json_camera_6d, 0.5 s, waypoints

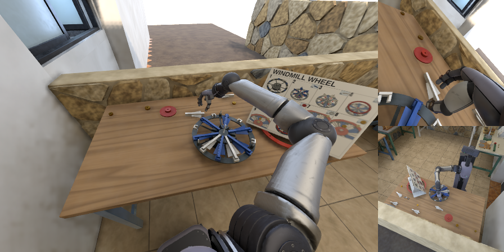R 75 -101 656, -15 72 67, -53 -63 57, 37, tips 13 15 105, 20 64 106, 5 64 105, -8 33 55. Base. Head -26 46. Camera 537, 0 -70 -72
{"arm": {"position": [0.075, -0.101, 0.656], "rotation": [-0.837, 0.272, -0.475, -0.527, -0.634, 0.566], "gripper": 0.037, "thumb": [0.013, 0.015, 0.105], "index": [0.020, 0.064, 0.106], "middle": [0.005, 0.064, 0.105], "ring": [-0.008, 0.033, 0.055]}, "base": [0.000, 0.000, 0.000], "head": [-0.448, 0.798]}

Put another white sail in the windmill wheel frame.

{"arm": {"position": [0.025, -0.137, 0.705], "rotation": [-0.984, 0.101, -0.149, -0.176, -0.714, 0.677], "gripper": 0.038, "thumb": [0.013, 0.014, 0.104], "index": [0.020, 0.064, 0.106], "middle": [0.005, 0.065, 0.105], "ring": [-0.008, 0.033, 0.055]}, "base": [0.001, 0.000, 0.000], "head": [-0.447, 0.798]}
